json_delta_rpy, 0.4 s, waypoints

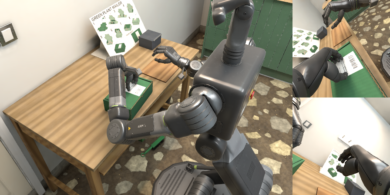R 437 -244 993, 90 5 -43, 42 2 91, 15, tips 15 32 124, 21 62 125, 4 62 125, -12 62 122, -28 64 109. L 449 -27 940, 0 2 -100, -12 99 2, 47, tips 15 -16 124, 21 -78 126, 4 -78 126, -13 -78 122, -28 -81 109. Base. Camera -131 748 1767, 39 -61 -69, -84 -53 0

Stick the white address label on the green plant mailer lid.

{"right": {"position": {"x": -0.9, "y": 0.5, "z": 0.3}, "rotation": {"roll": -0.1, "pitch": -0.1, "yaw": -0.3}, "thumb": {"thumb_x": -0.1, "thumb_y": 0.1, "thumb_z": 0.0}, "index": {"index_x": 0.0, "index_y": 0.4, "index_z": 0.5}, "middle": {"middle_x": 0.0, "middle_y": -0.4, "middle_z": 0.0}, "ring": {"ring_x": 0.0, "ring_y": -0.6, "ring_z": 0.1}, "little": {"little_x": 0.1, "little_y": 0.1, "little_z": 0.0}}, "left": {"position": {"x": -34.3, "y": -2.4, "z": -5.9}, "rotation": {"roll": 0.2, "pitch": 0.0, "yaw": 0.0}, "grip": 0.49, "thumb": {"thumb_x": 0.1, "thumb_y": 0.1, "thumb_z": 0.0}, "index": {"index_x": 0.0, "index_y": -0.7, "index_z": 0.0}, "middle": {"middle_x": 0.4, "middle_y": -0.1, "middle_z": -0.2}, "ring": {"ring_x": 0.0, "ring_y": 0.2, "ring_z": 0.0}, "little": {"little_x": 0.0, "little_y": 0.1, "little_z": -0.7}}}
